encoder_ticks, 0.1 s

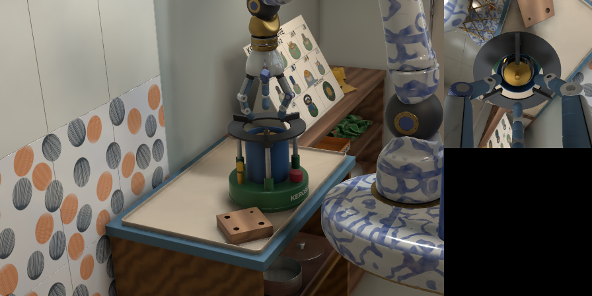R joints 0 4 -10 117 0 57 -6, 418 -64 1024, 2 -2 -100, 100 -7 3, 61, tips 0 -39 146, 33 19 146, -33 19 146. Torso joints 521. Base. Camera -292 1380 1610, 46 -80 -39, -88 -48 -6
2046,2099,1933,3384,2046,2692,1982,61,0,-39,146,33,19,146,-33,19,146,521,0,0,2048

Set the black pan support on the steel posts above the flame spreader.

2043,2046,1935,3364,2035,2765,1991,63,0,-39,147,35,20,146,-34,19,146,521,0,0,2048
